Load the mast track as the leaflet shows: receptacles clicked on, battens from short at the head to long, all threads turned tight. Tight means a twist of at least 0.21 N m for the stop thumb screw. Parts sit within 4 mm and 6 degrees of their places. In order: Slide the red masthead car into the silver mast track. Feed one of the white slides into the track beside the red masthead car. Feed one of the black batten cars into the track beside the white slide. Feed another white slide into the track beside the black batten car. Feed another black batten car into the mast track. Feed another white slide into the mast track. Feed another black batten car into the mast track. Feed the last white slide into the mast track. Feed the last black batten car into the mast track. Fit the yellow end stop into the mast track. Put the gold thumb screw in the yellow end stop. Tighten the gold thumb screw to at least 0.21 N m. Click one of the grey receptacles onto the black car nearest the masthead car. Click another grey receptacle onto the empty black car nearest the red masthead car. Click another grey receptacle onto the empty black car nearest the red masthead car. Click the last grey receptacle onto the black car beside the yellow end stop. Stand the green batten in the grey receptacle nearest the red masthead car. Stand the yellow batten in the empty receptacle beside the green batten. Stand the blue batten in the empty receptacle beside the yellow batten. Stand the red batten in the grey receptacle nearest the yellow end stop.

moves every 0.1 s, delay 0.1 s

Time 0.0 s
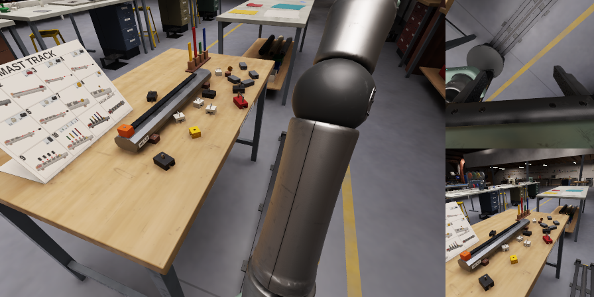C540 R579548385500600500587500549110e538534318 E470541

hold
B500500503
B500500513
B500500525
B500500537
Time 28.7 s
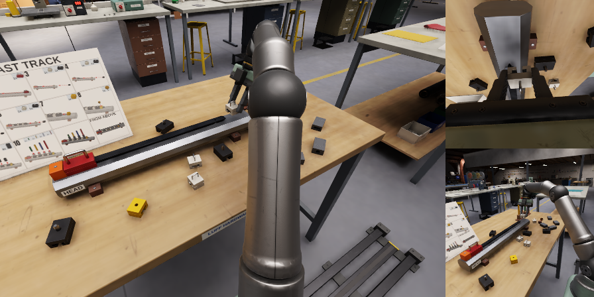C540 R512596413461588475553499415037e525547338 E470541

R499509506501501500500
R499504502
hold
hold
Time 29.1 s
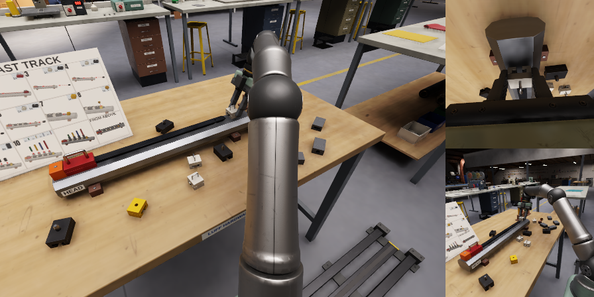C540 R511600416460589476551500414037e525548340 E470541

R497503499
R494506497
R489504494
R484501491
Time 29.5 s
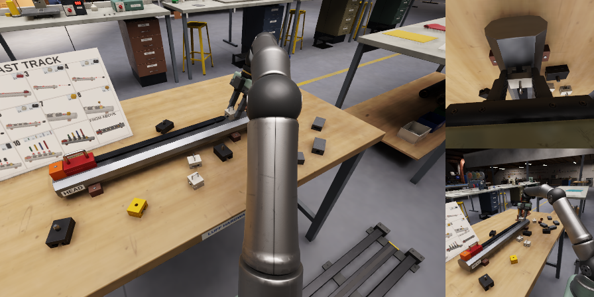C540 R510601415460589476551500414037e524548339 E470541

R476500486
R469500481
R460500476
R456500474
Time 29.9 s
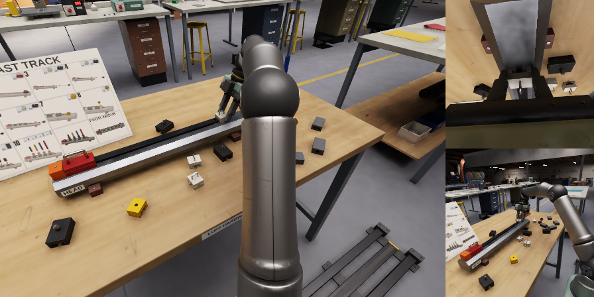C540 R498602408460589476551500414037e518540330 E470541

R454500473
R455500473
R455500474
R455500474
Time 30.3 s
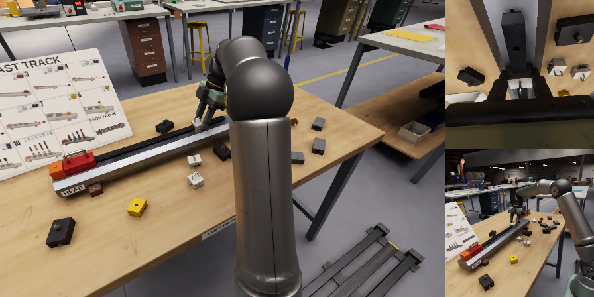C540 R480602397460589476551500414037e513535323 E470541

R455500474
R454500473
R454500474
R455500474e494495488
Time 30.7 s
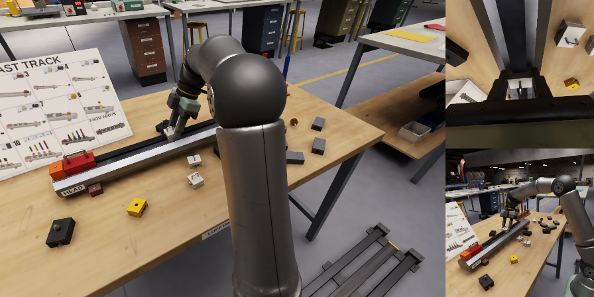C540 R458602384461589476551500414037e507531313 E470541

R454500474
R454500474
R454500474
R456500475
